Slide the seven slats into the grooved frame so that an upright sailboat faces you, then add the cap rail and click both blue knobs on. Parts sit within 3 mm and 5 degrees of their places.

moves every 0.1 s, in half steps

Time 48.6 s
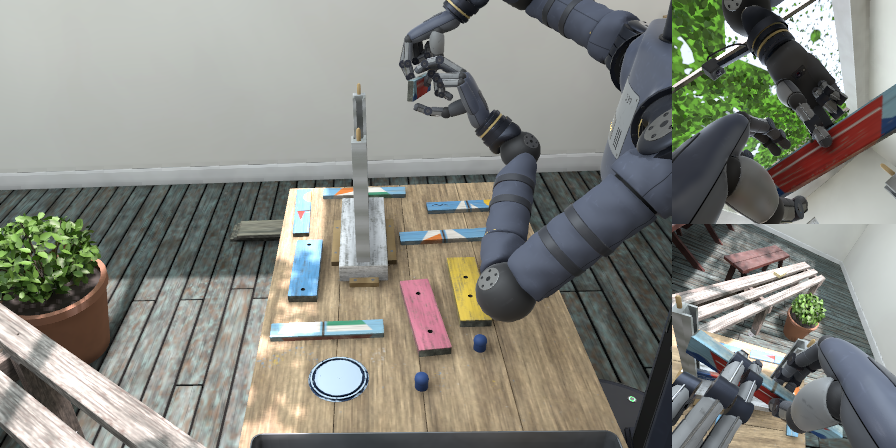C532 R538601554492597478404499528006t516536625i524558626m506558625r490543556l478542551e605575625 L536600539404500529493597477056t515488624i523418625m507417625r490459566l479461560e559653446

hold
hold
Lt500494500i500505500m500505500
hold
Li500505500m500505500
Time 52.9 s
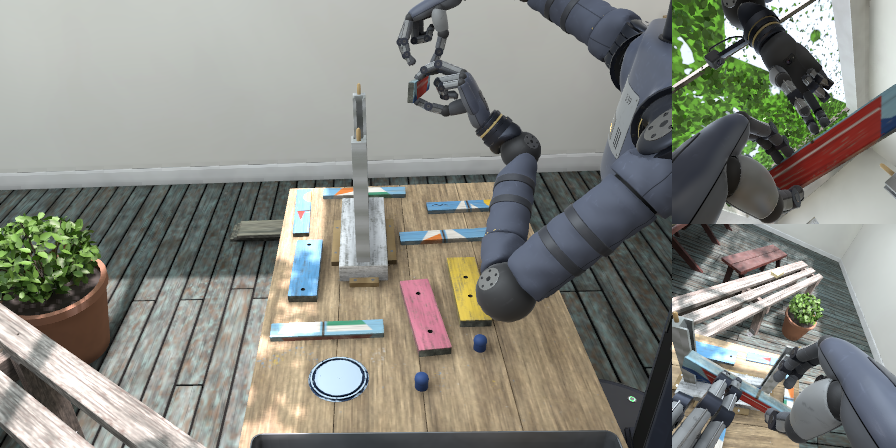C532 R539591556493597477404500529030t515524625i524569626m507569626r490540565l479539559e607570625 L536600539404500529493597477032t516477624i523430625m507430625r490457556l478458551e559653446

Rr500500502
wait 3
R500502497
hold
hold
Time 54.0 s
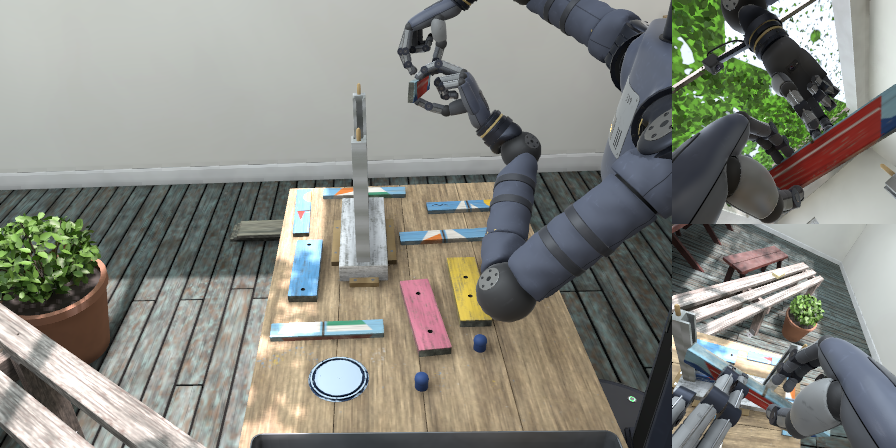C532 R538596554493598479404499528019t515530625i524564626m506564626r490540566l479539559e606572625 L536600539404500529493597477032t516477624i523430625m507430625r490457556l478458551e559653446

R495544491502500501500t500506500i500493500m500494500
R498526493t500506500i500494500m500494500
Rt500506500i500493500m500494500
Rt500502499m500494499
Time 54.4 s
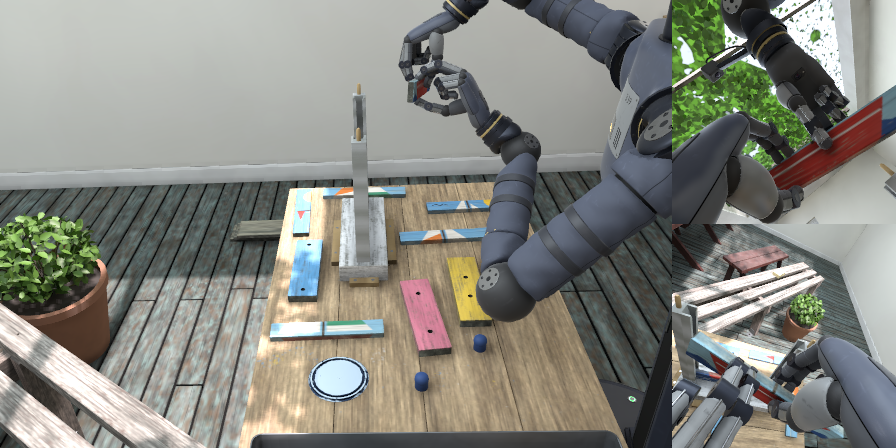C532 R537601553492597479404498528009t515534626i524558626m506558626r490540566l479539559e605574625 L536600539404500529493597477032t515478624i523430625m507430625r490457556l478458551e559653446

Rt500507497i499496498m500497498
Rt501515495i498493497m500495497r500500498l500500498
Rt502523492i498491496m499493496r500500497
Rt502522492i498490496m499492496l501500497
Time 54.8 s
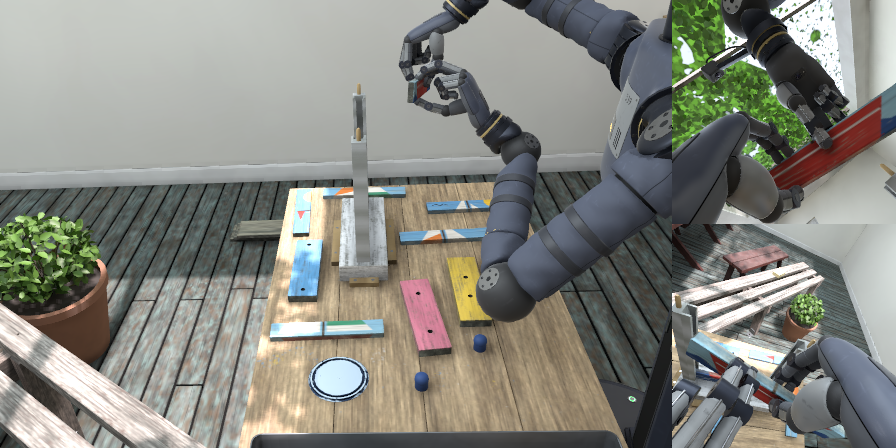C532 R537601553492597479404498528007t515536624i524558626m506558625r490540563l479539557e605574625 L536600539404500529493597477032t516477624i523430625m507430625r490457556l478458551e559653446

Ri498489496m499491496r500500497
Rr500500497l501501497
Lm499513496
Rr500500497l500500498 Lt502480495i499510498m499510497
Rl500500498 Lt501493499i500503499m500503499
Rr500501497l500500498 L501500498t500501500i500499500m500499500
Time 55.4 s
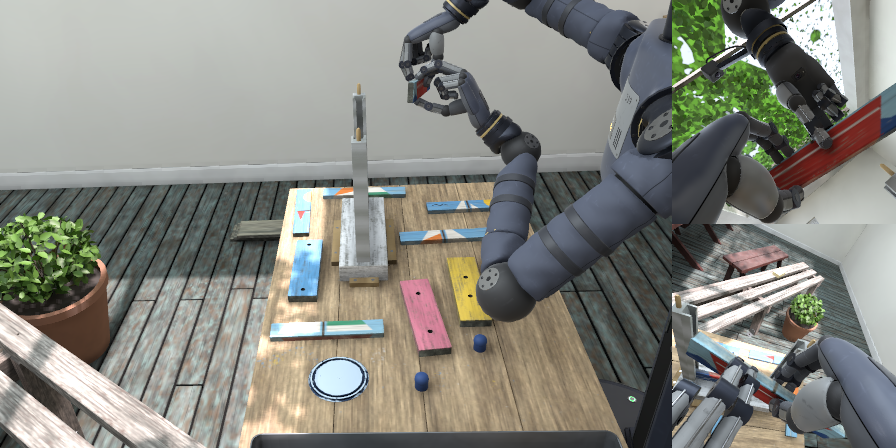C532 R537601553492597479404498528007t515536624i524558626m506558625r490540560l479540554e605574625 L536600539404500529493597477033t516478624i524430625m507430625r490457556l478458551e559653446

L503500500t500502500i500498500m500498500
L507500498t500503500i500497500m500497500
Rr499501499l500501499 L529500490t500504500i500496500m500496500
R498500499 L554500484t500511500i500489500m500489500r500502503l501502503
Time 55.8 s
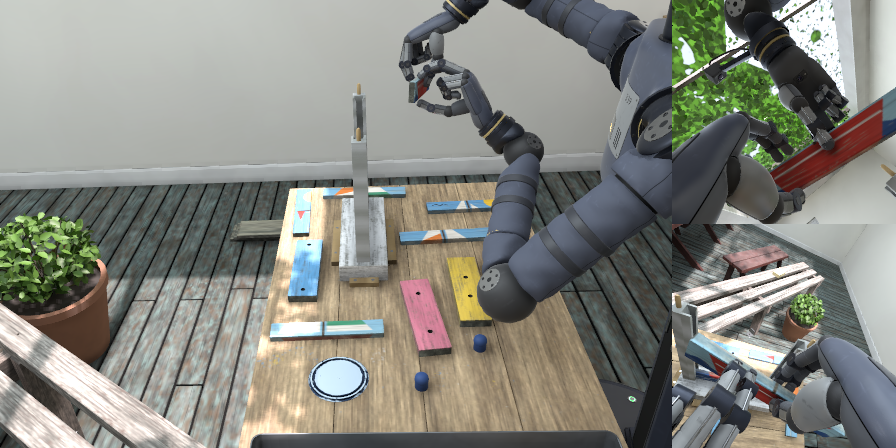C532 R537601553492597479404498528006t515536624i524557626m506558625r490541558l479540552e605574625 L539600538404500529493597477040t516481624i524426625m507427626r490457556l478458551e560654446

R482498493503496500500 L566500481i500489500m500489500r500503504l500501503e519518508
R460496486507492498500r500501499l500501499 L561498482r500502507l501502505e518516509
R428494475511486496500 L536500488t499503500r500500504l500501503e512510507
R405492468515480494500 Lr500500503l500500502
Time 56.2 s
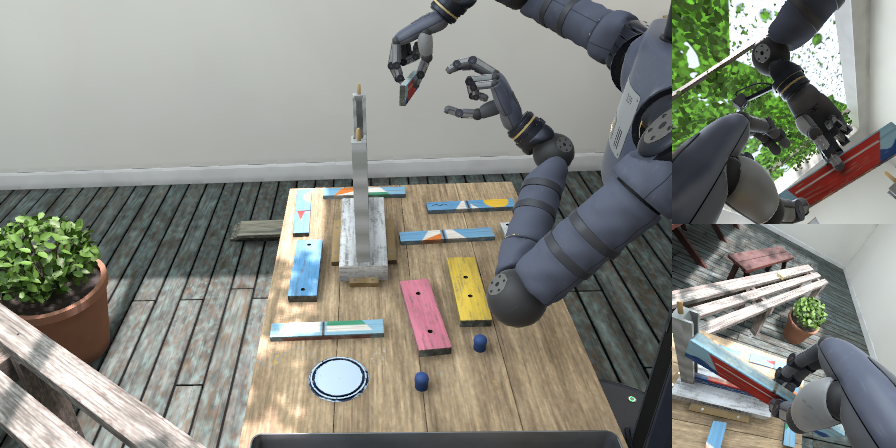C532 R529600551495598483403499522006t515536624i524557626m506558625r490542556l478542551e598573620 L551600535404500529493597477060t515491624i524416625m507416626r490459562l478460556e564657447

R396492463519476495500e430480431 Lr500500502l500500502
R401492464522478498500e435478425 Lr500500502
R420492472518482499500 Lr500500502
R444494481513486500500 Lr500500502l501500502
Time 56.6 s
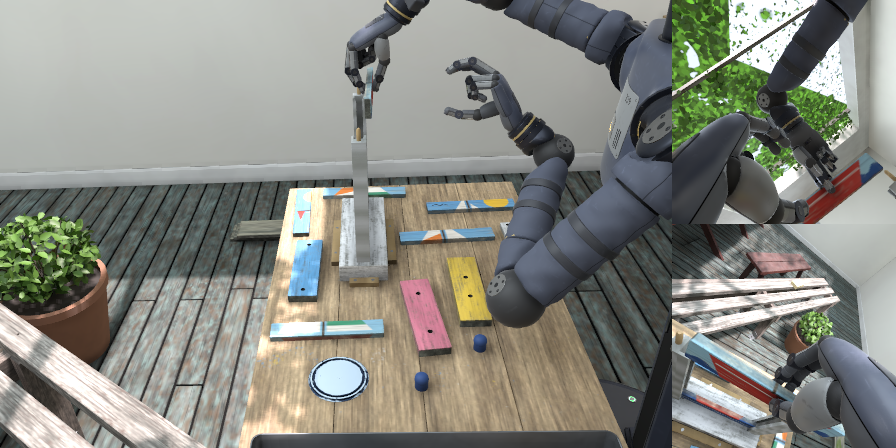C532 R509599545501600497400501507006t515536624i524557626m506558625r490542556l478542551e585570605 L550600534404500529493597477061t515492624i524416625m507416626r490459564l478460558e564657447

R470496489507492501500
hold
Ll500501501
hold
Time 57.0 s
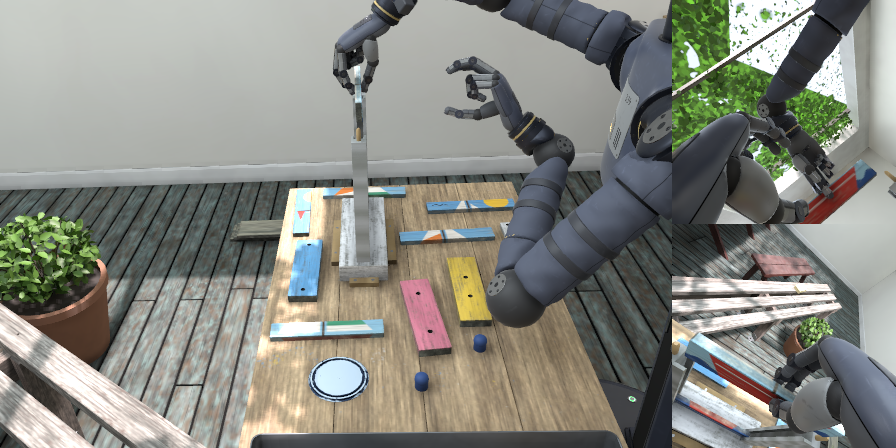C532 R506599543501600500400501503006t515536624i524557626m506558625r490542556l478542551e582569602 L551600534404500529493597477061t515492624i524416625m507416626r490459566l479461559e564657447

hold
R500500500
R500504500499502502500
R500512500500502503500
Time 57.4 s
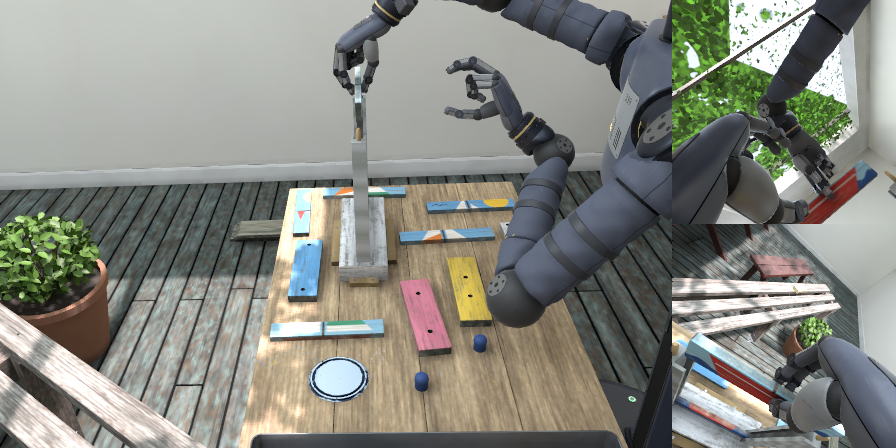C532 R505599543500600500400500504006t515536624i524557626m506558625r490542556l478542551e582569602 L550600534404500529493597477061t515492624i524416625m507416626r490459566l478461560e564657447

R500520500500502503500
R498526499500502503500
R498530499
R500528500499500502500
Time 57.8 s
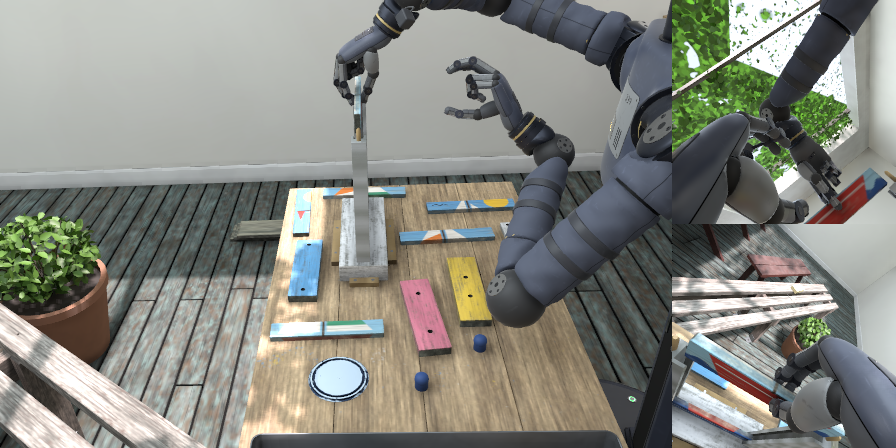C532 R505605543498600500400498505006t515536624i524557626m506558625r490542556l478542551e582572603 L550600534404500529493597477061t515492624i524416625m507416626r490459566l478461560e564657447

R500524500
R500518500
R500512500
hold
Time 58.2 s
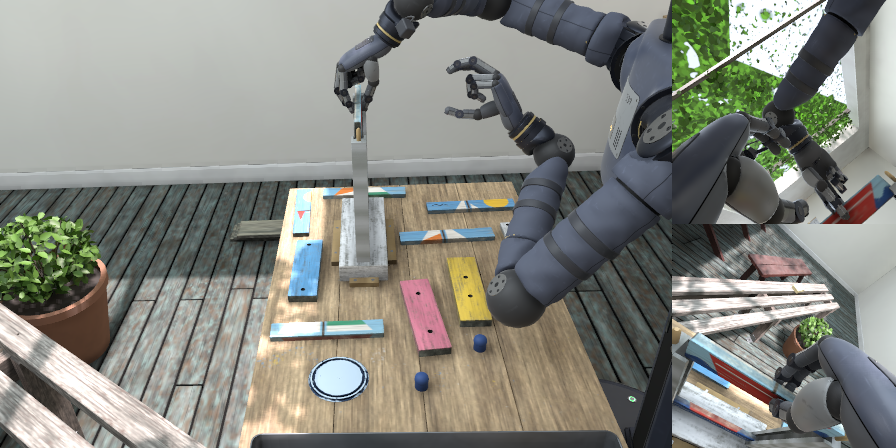C532 R505608543498600500400498505006t515536624i524557626m506558625r490542556l478542551e582574604 L551600534404500529493597477061t515492624i524416625m507416626r490459566l478461560e564657447

hold
hold
R500514500t504521492m500490495r500501499
R500532500e500506503
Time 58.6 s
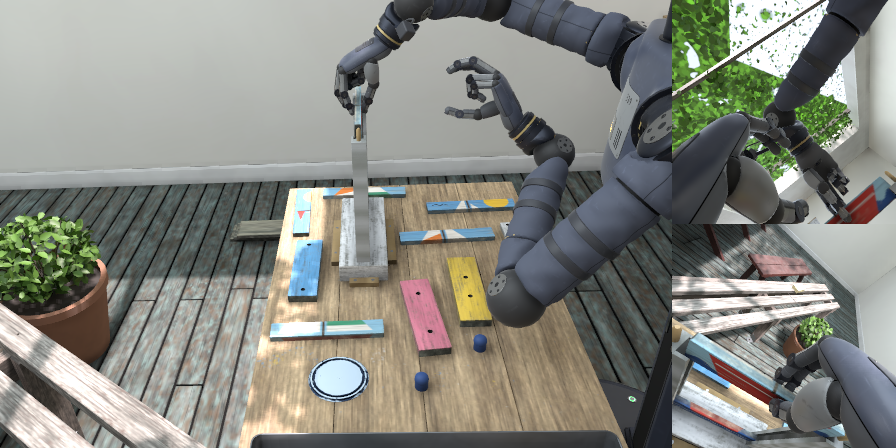C532 R505611543498600499400498505006t515536624i524557626m507558625r490542556l478542551e582575604 L551600534404500529493597477061t515492624i524416625m507416626r490459566l478461560e564657447

R500562500
R500584500
R500600500
R500602500
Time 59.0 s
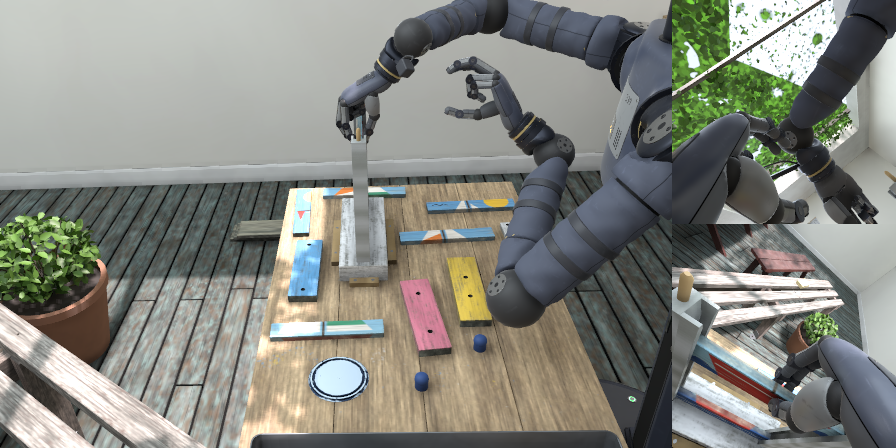C532 R505629543498600500400498505006t516536625i525557626m507558625r490543556l478542551e582582606 L550600534404500529493597477061t515492624i524416625m507416626r490459566l478461560e564657447

R500602500e498548506
R500602500e497548503
R500602500e497550500
R500602500e498548499
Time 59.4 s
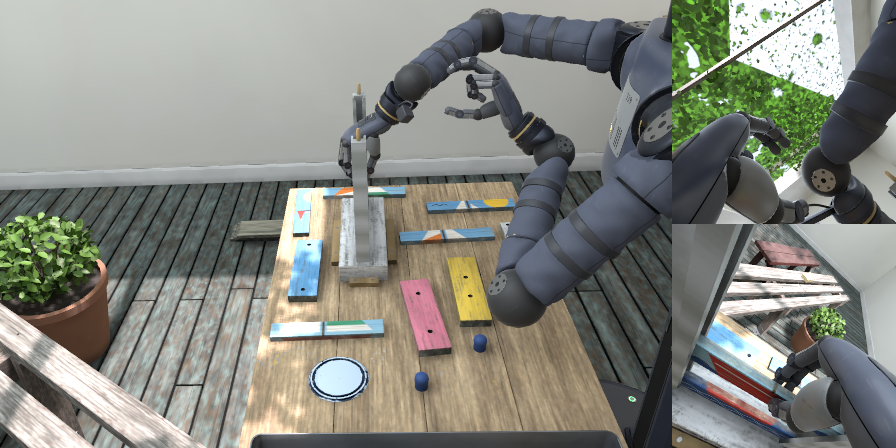C532 R505651543498600499400498505006t516536625i525557626m507558625r490543556l478542551e581593606 L551600534404500529493597477061t515492624i524416625m507416626r490459566l478461560e564657447

R500588500
R500570500
R501544498
R501522498
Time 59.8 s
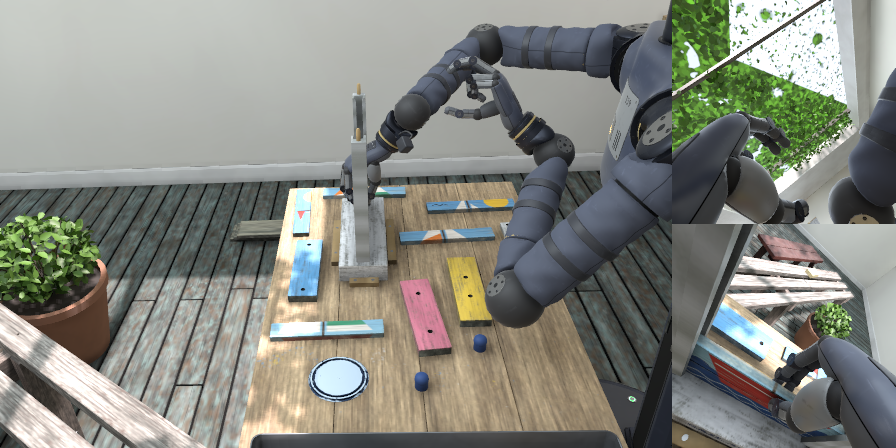C532 R505664543498600499400498505006t516536625i525557626m507557625r490543556l478542551e580601605 L551600534404500529493597477061t515492624i524416625m507416626r490459566l478461560e564658447

R500506500
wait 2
Rt502516495i498491497m499493497 Lt500497500i500503500m500502500
R500502500t501505498i499497499m500498499 L500500500t500493500i500504500m499504499l500500499
R500500500t500499500i500501500m500501500 Lt500497500i500502500m500502500l501500500
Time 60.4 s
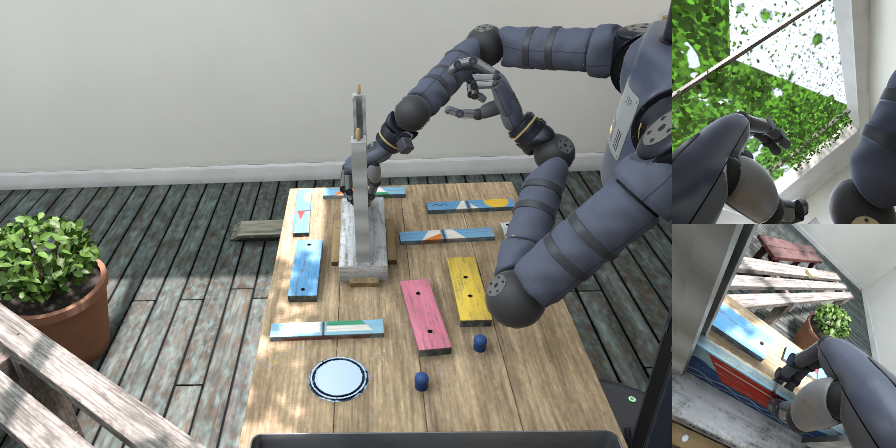C532 R505664543497600499400498505007t516535625i525557626m507558625r490543556l478542551e581601605 L551600534404500529493597477056t515489624i524418625m507417625r490459566l478461560e564658447

R500496500t500498500i500502500m500502500 Lt501492500i500504500m500504500r500500499l501500499
R500482500t500497500i500504500m500503500 Lt500501500i500499500m500499500r500501500l501500500
R500464500t500496500i500504500m500504500 Li500499500m500499500
R500434500500504497500t500490500i500510500m500510500r500498504l500498504 Lr500500501
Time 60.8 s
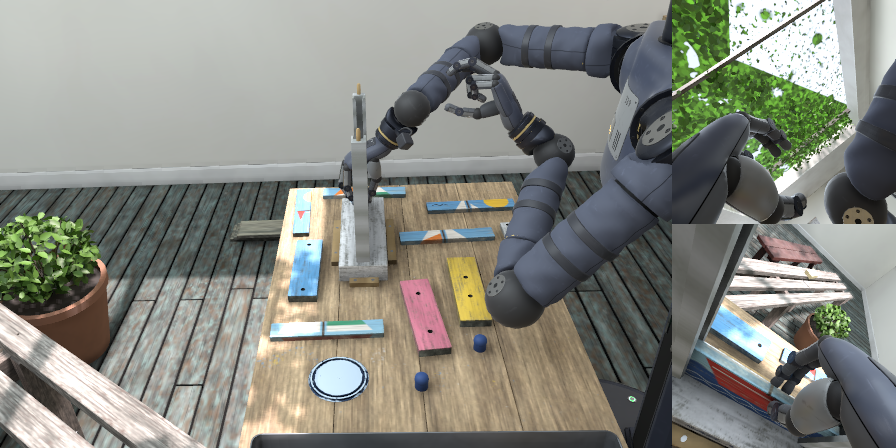C532 R505660543498600500400498505014t515532625i525561626m507561625r490543556l478542551e581600606 L551600534404500529493597477053t515486624i524419625m506419625r490460566l479461559e564658447

R500410500496510492500t500492500r500499503l500499503e497450500
R499388502493516489500i499506500m499506500r500498507l501498506e497438495
R499382502491520485500r500499504e494436488 L499502502498500499500
R505380504489522481500l500500503e497442488 L496508512491500492500
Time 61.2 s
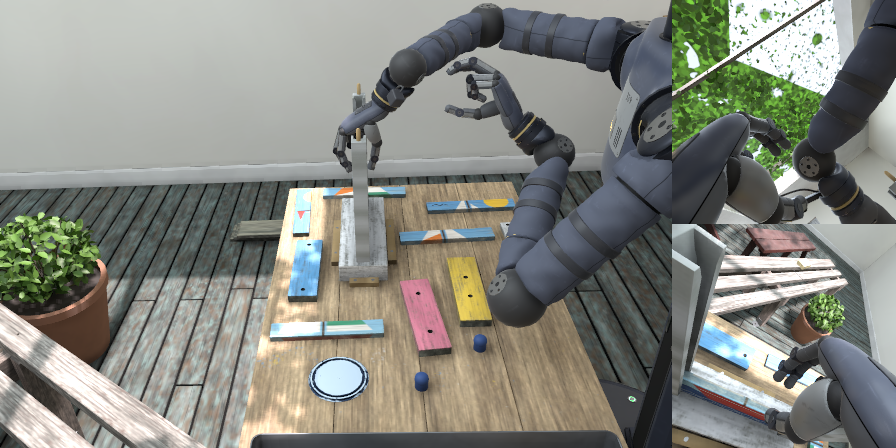C532 R505638543505600495401505516030t515524625i524569626m506569625r490540562l479539557e580588605 L551600535404501529493597476055t515488624i524418625m506418625r490460566l479461559e564657447

R514382508488524480500r500500502l500500502e502444491 L487510523480502484500
R544404522488526480500r500500502l500500502e517450511 L468514521467506474500
R572432535489526481500r500500502 L447516506461510466500
R595464545491524482500r500500502 L427510472463510466500
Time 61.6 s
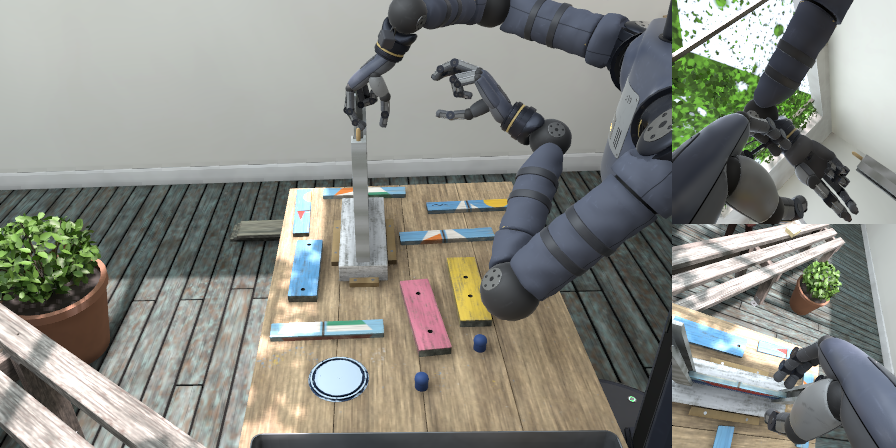C532 R514618547516597484408521532031t515524625i524569626m506570625r490540564l478539559e583578607 L544604538408523530509590457055t515488624i524418625m506418625r490460566l479461559e561654448

R605490548490520484500 L414500441472510467500e453444418
R608502551491520485500 L409492422483508471500e458436392
R605504548491518485500 L411488416487506474500e473432383
R585502538493514487500 L414488416487506474500
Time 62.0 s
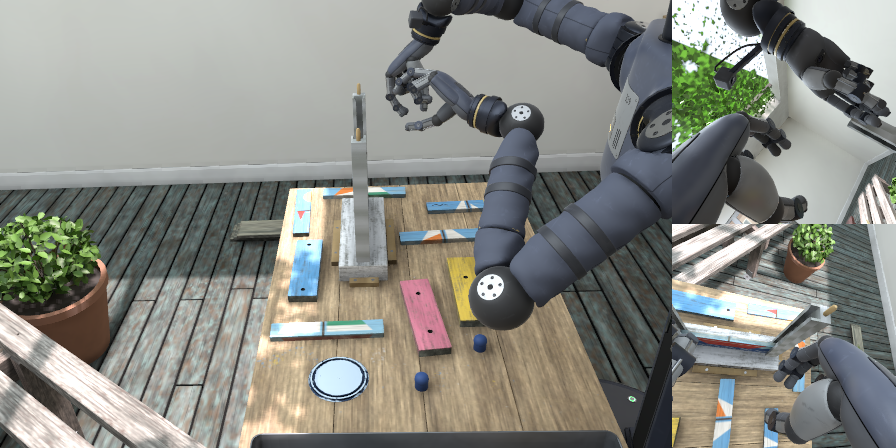C532 R536616557523594474416532543031t515524625i524569626m506570625r490540566l478539559e597579620 L525604524417547530523578442055t515488624i524418625m506418625r490460566l479461559e553641428

R561502529496510489500 L415488417487506474500
R532502515 L414490416489506476500
R509502505500502497500 L411492416489506476500
L411490416489506476500
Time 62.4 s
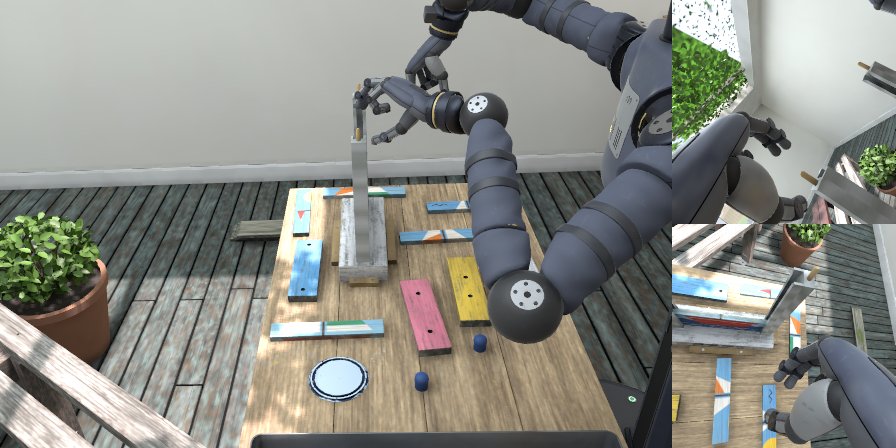C532 R545616561526592471419537547031t515524625i524569626m506570625r490540566l478539559e603580625 L510603508426561528532569435055t515488624i524418625m506418625r490460566l479461559e554626405

L413488417489506476500
L414490418489508476500
L416496420488508473500
R500502500 L417516421487512472500
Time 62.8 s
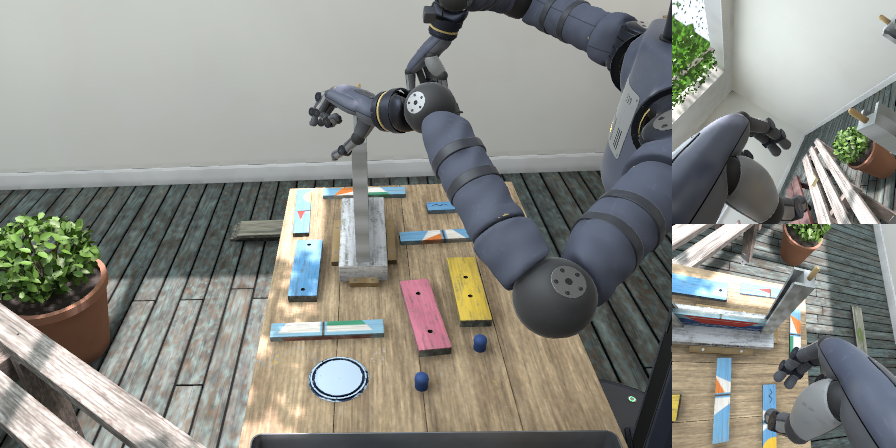C532 R545616561526592471420537547031t515524625i524569626m506570625r490540566l478539559e602580625 L489601488442577525541555427055t515488624i524418625m506418625r490460566l479461559e558612394

L422538425483516471500
L438568440481522472500
L458592456482526475500
L476610473480528477500
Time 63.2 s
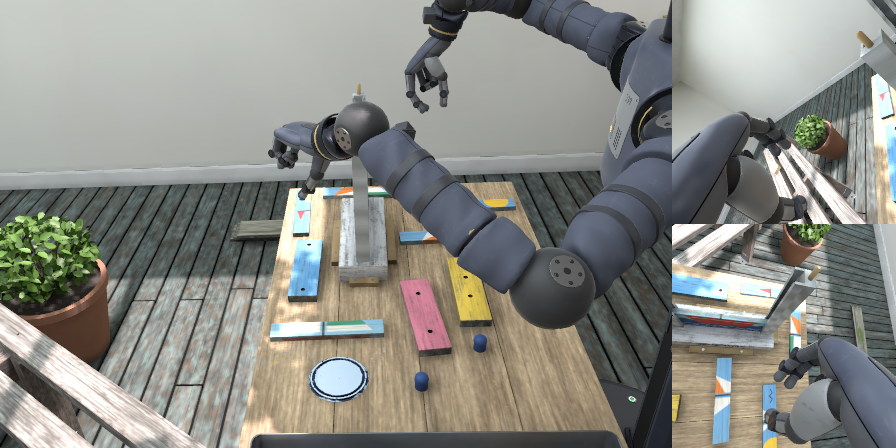C532 R545617560526592471420537547031t515524625i524569626m506570625r490540566l478539559e602580625 L476615475462590521539536415055t515488624i524418625m506418625r490460566l479461559e556611395

L488614483481528479500
L493618489481528482500
L495618491483526483500e483522530
L495618491484526482500
